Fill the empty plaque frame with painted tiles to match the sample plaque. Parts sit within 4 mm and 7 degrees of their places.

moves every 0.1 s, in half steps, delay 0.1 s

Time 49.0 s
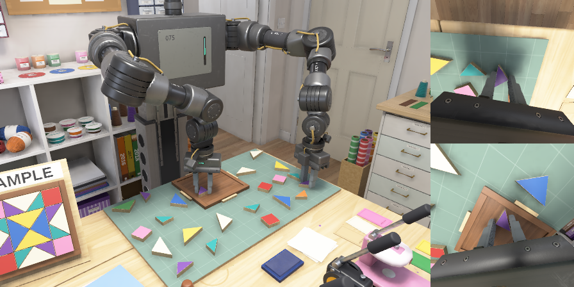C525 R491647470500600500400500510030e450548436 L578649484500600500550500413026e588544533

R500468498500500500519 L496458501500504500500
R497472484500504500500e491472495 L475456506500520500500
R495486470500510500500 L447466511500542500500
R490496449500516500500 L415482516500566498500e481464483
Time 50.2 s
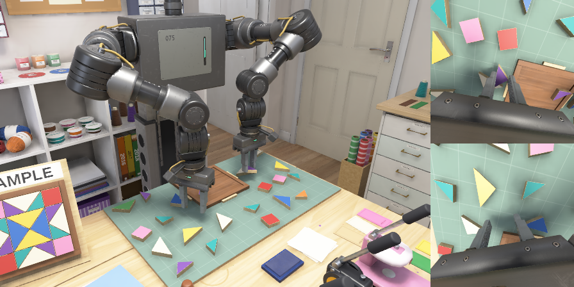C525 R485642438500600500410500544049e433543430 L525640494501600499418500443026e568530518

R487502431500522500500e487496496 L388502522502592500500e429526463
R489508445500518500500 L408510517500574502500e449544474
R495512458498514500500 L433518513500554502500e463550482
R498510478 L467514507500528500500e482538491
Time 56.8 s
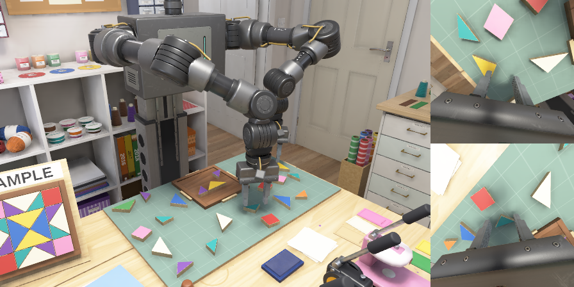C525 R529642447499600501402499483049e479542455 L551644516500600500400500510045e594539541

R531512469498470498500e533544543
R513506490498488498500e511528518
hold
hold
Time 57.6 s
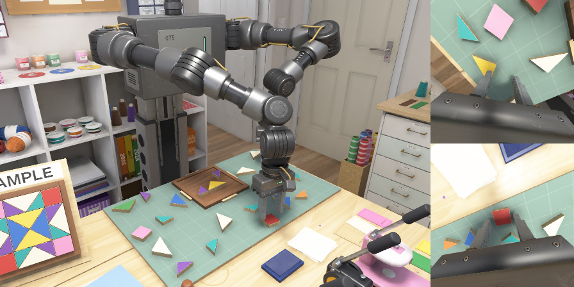C525 R539644437500600500413500451049e487550464 L551644516500600499400500510045e594539541

R498524502
R500516498
R500510500
R500504502500500500485
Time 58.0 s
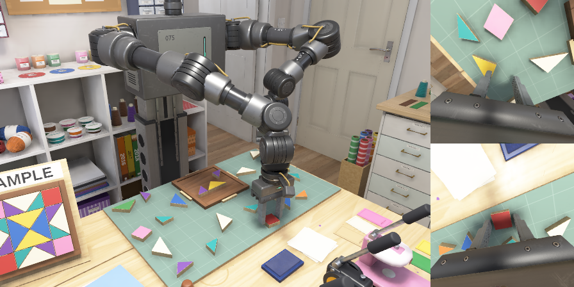C525 R539648436500600500413500451049e487554466 L551644516500600500400500510045e594539541

R500500500
hold
hold
hold
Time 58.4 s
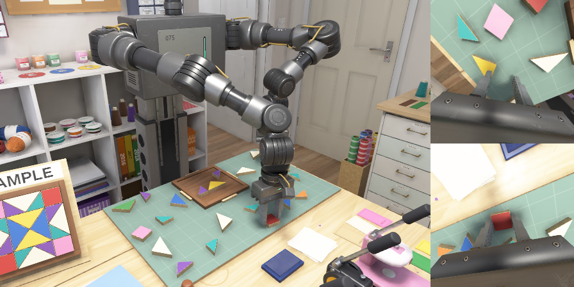C525 R539649437500600500413500451039e487554466 L551644516500600500400500510045e594539541

hold
R500496500500500500494
R500478500
R496460503 L499498496500498500500
R476458512500498500500e464456453 L502490473500490500500
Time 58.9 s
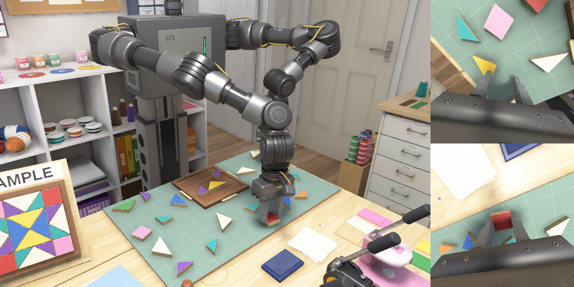C525 R539646437500600500413500451038e487553465 L551644516500600500400500509045e594539541

R452466526502496500500e438456429 L503484445500480500500
R426480541502492500500e415466415 L504488410500468500500
R405492552502488502500e408480420 L505496384500460500500
R398498557502488500500 L508498375500456500500
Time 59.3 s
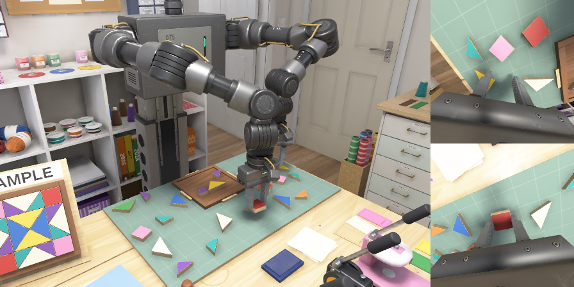C525 R527640444500600499415500447038e475544451 L552642502500600500400500491045e591538537

R397498562500488500500 L510498373500454500500
R393502564500488502500 L510500375500454500500
R396504560502488502500 L509500379498456498500
R415512548502490502500 L508506399498464498500
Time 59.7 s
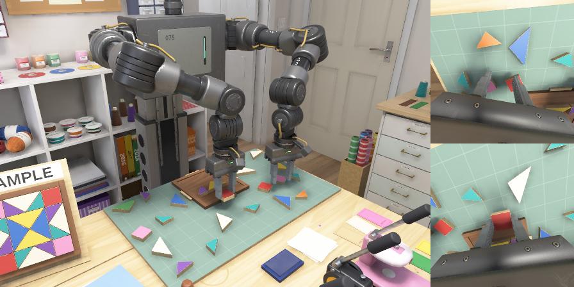C525 R505639456501600499420500439038e456542439 L554641474500600500409500458045e578541524

R437520537502494502500 L504514426498474498500
R465518522 L504512461500486498500
L504508489
R500502502500500502500 L504502501498500500500
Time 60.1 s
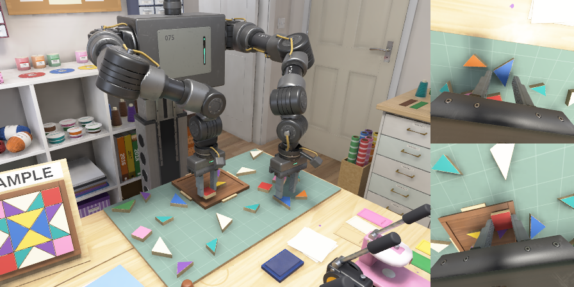C525 R494642462501600500423500436038e448544435 L554643461500600500417500444045e565546515

hold
hold
hold
hold
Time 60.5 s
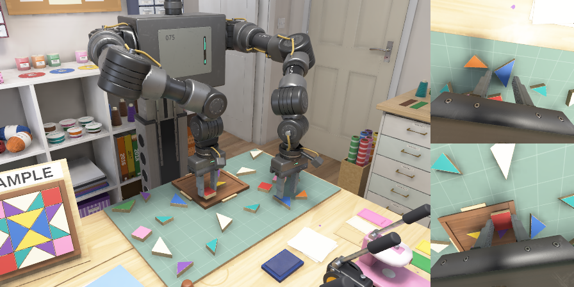C525 R494643462500600500423500436038e449544435 L555644461500600500417500444045e565547516

L500500500
R500502500 L500506500
R500508500 L500518500
R498514502 L500522498
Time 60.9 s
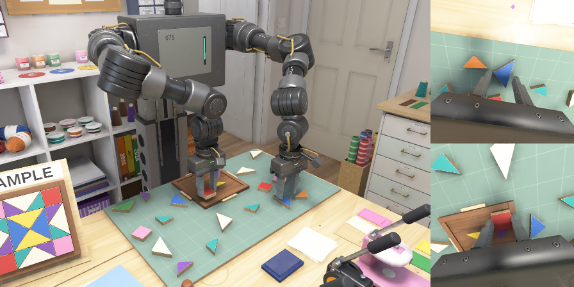C525 R494643462500600500423500436038e449544435 L555644461500600499417500444045e565547516

R499516504e507508503 L500518498
R499514504e507506503 L500512500
R499510504e500504500 L500506502
R500506502500500500510 L500502500500500500488
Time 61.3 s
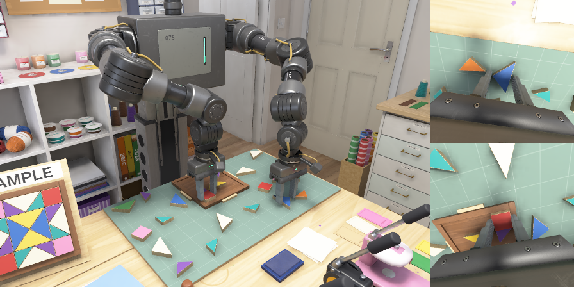C525 R494646463500600500423500436038e449546435 L555648461500600500417500444045e564550515

R500502500500500500504 L500500500
hold
hold
R500490502 L500488500
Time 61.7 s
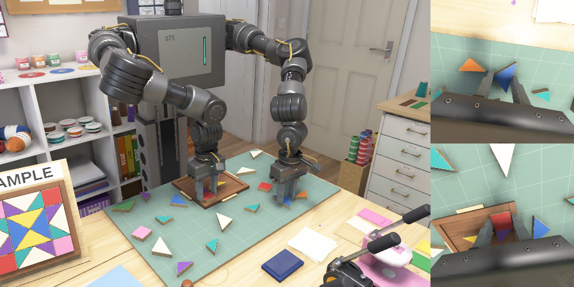C525 R494647463500600500423500436042e450547435 L555648461500600500417500444038e564550515

R500474500 L500466500500500500494
R490470491500496500507 L487456504
R474480478500492500500 L464462514500498500500
R452492457500488500500 L433474523
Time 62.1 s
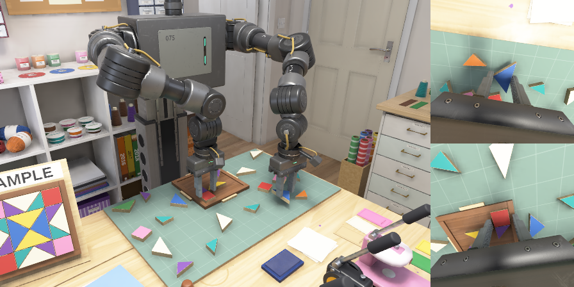C525 R493642462500600500424500435049e448544435 L553642462500600499417500444038e565546516

R433498438500484500500 L402488530502496500500e485486492
R424500429500482500500 L386498535502494500500
R421500426500480500500 L383500538500494500500
R421498426500478500500e409484487 L383500539
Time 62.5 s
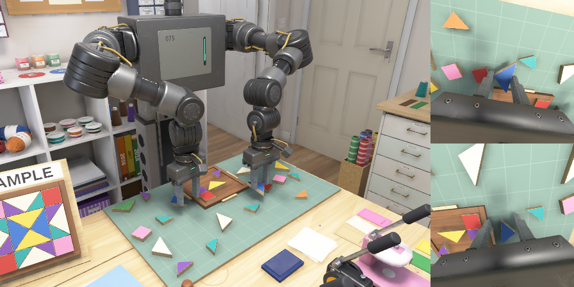C525 R478642448500600500433500426049e433541430 L532640468500600500419500441038e563543514

R424498429500480500500e414484492 L387500539500496500500
R421500426500480500500e412488496 L385502541502494502500
R419500424500480500500e419492501 L383502539502494502500
R428504433500482500500e430502503 L396506533500496500500
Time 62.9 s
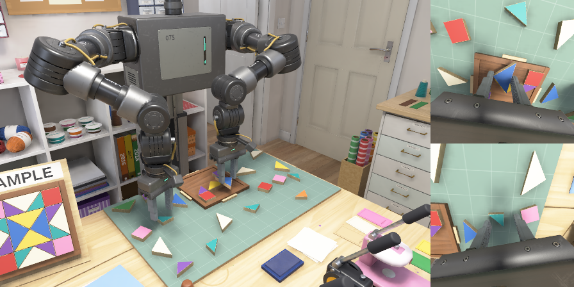C525 R461642432500600500445500416049e413539428 L507640477500600500422500438038e553546510

R447510450498486500500e444516503 L421512527
R467512469498490500500e466518504 L450514518500498502500
R488508488e486512502 L481508507
hold
